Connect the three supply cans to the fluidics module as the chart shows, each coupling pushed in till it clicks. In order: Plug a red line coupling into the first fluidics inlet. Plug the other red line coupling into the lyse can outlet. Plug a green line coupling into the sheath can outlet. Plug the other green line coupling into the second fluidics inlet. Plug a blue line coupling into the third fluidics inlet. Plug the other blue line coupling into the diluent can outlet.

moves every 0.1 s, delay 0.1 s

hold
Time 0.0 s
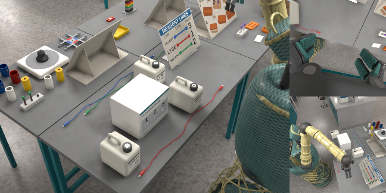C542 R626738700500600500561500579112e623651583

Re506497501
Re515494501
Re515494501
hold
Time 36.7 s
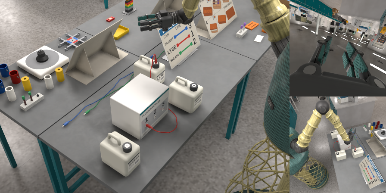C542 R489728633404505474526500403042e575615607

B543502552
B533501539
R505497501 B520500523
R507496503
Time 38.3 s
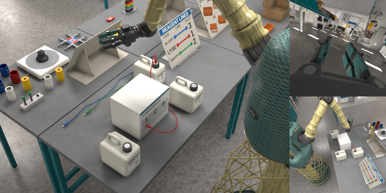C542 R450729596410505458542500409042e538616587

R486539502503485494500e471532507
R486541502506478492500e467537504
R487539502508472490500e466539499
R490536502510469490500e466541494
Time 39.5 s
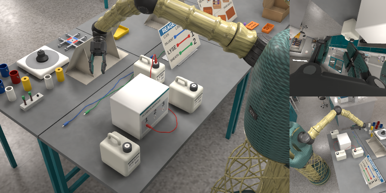C542 R437773599503553416600499504045e501669579

R492531502514469504500e485542480
R492530502513469506500e488537479
R492530502512469507500e490534477
R492530502512469509500e491527475
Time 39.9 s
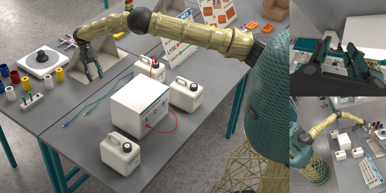C542 R433787601536570438587500550045e495687571

R492530502511468510500e494520473
R492528502509468512500e495514470
R492528503508468513500e496509468
R492527503507468514500e498502466
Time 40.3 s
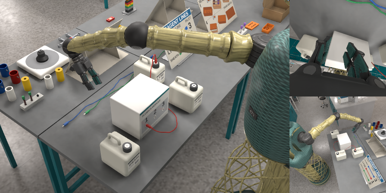C542 R430801602547583470554500584045e492698560

R492526502505468514500
R492526502504468515500
R492526502502468516500
R493524502500467515500e501489483
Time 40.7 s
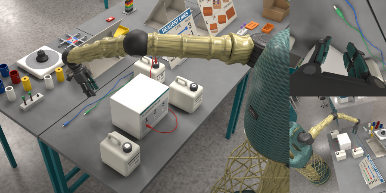C542 R426813603537593496509501600045e491699548

R494523502498467515500e502486491
R494522501496467515500e502482504
R494522501495468515500e502482515
R495522501494470513500
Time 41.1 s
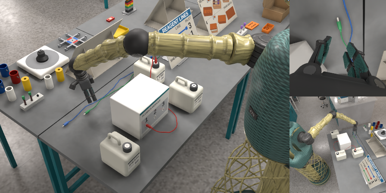C542 R423824604516599506460501592045e492694545

R496522501493473511500
R496522501494479508500
R497521500495486506500
R498516499497493504500
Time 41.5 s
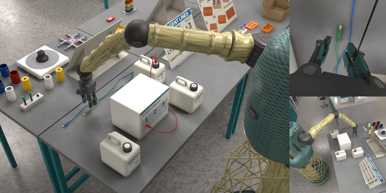C542 R420835604500600499427500569045e492692558

R500510500
R501505499
R501501500499500500500
hold
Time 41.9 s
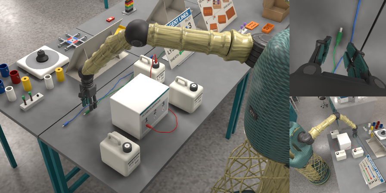C542 R420840604497600497423500564045e492695562

R500499500500500500500
R500500498500500500481
R500501495
R499503494
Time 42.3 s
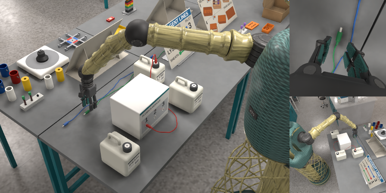C542 R419840604497600496423500564043e492695563

R499507495
R500509498
R500509499
R500508500e499509499
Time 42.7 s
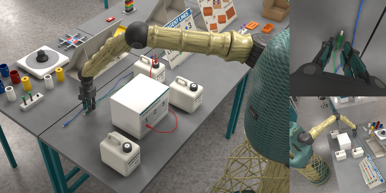C542 R419843602497600496423501564026e492698562

R501506500e499507499
R501504499e499505499
R500502499
hold
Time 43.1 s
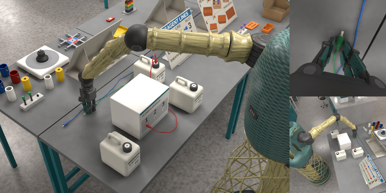C542 R419846603497600496423501564026e492701562

hold
R500501500500500501490
R500501500500500501490
R500501500500500500476
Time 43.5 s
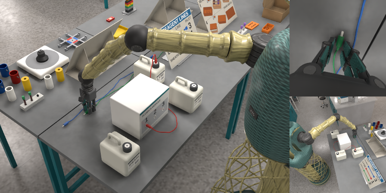C542 R419846602497600496423500564023e492701562

hold
hold
hold
hold
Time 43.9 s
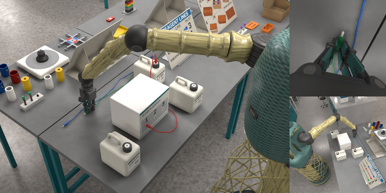C542 R419846603497600496423500564013e492701562

hold
Re501498507
Re503494517
R501501500e505492523
Re506492526
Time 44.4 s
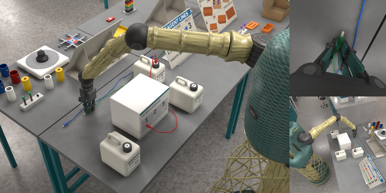C542 R419846603497600496423500564013e492700565

Re506494526
Re506496525
Re507497526
Re507499526
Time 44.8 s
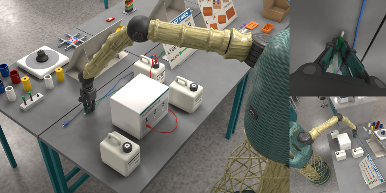C542 R419846603497600496423500564013e494697576

Re507500525
Re507501524
Re507503524
R501501499e508503524
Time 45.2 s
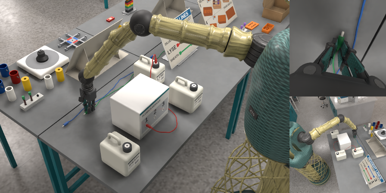C542 R419846603497600496423500564013e497696586

Re509504525
Re509506525
Re508508523
R501502499e509509523
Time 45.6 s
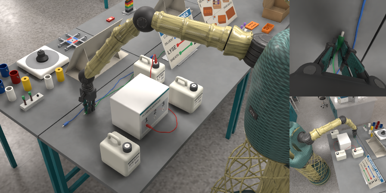C542 R419846603497600496423500564013e500698597

Re511509524
Re511510523
R501500500e510510521
R501492500e508499514
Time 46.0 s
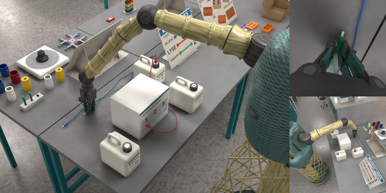C542 R419846602497600496423500564013e504701606

R500481497500499500500e504486505
R496468486502496498500e498477492
R495462475505493496500e491474479
R492458464509491494500e489470468
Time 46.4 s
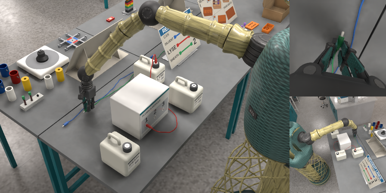C542 R418839601498600497421500562013e506696609

R491456458511489493500e485471458
R491456456512487493500
R493457456512487493500
R494458456512487493500
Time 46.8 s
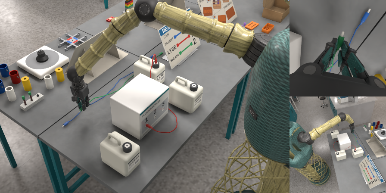C542 R415821584505599511412499548013e501683593

R495458455512487494500
R497458453512487495500
R500458453513488495500
R502458452513488496500e501476450
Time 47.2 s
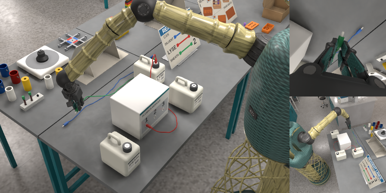C542 R413803566509595529405499530013e499671572

R504460452513487497500e503477453
R506462452513487497500e506476450
R508462452513487498500e508476447
R512464452514487498500e512476447
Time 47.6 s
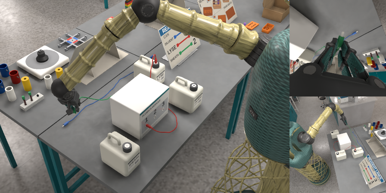C542 R415786545505588548401499512013e501660551

R515465452515486499500e515476447
R519468453515486500500e519476446
R523471454515485501500e523476446
R528475456516485502500e527476445
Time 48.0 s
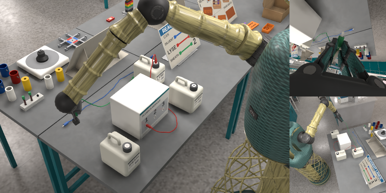C542 R422771525493576565400499491013e508649529

R532479459516485503500e528479448
R537485462516484504500e529482451
R541490465516483505500e533485448
R544497471517483506500e529490455
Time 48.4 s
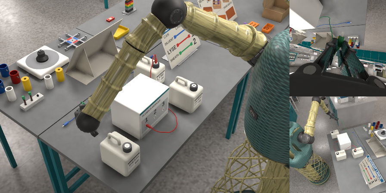C542 R436762508472558577406499467013e521639506

R547503476516483507500e517497472
R548510481515483509500e504505486
R547516488515483510500e493515492
R546523493515483511500e485526493
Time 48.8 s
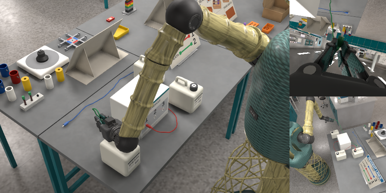C542 R456763497446535577418499443013e529637493

R544527496513484511500e477537496
R540532500510487510500e478543490
R533535505507490508500e487544479
R522533508505494505500e492539479
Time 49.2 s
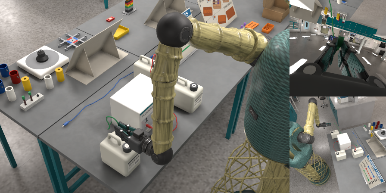C542 R475774496425512565434500425013e522650490

R512528508503497502500e492530488
R504520507
R500512505
R499505502
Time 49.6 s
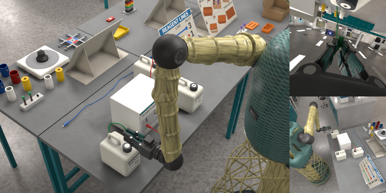C542 R482785498421505561439500421013e519664483

hold
hold
hold
hold
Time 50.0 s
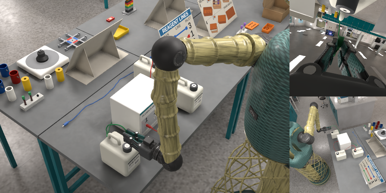C542 R481787499421505561439500421013e519665483

hold
R500500501500500501500
hold
hold
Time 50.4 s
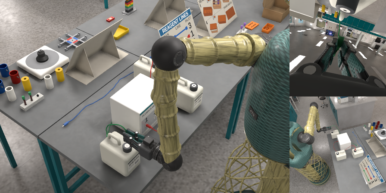C542 R481787499421505561439500421013e519665483

R500500500
R500505503500500499500
R500512506
R500516507e493515502
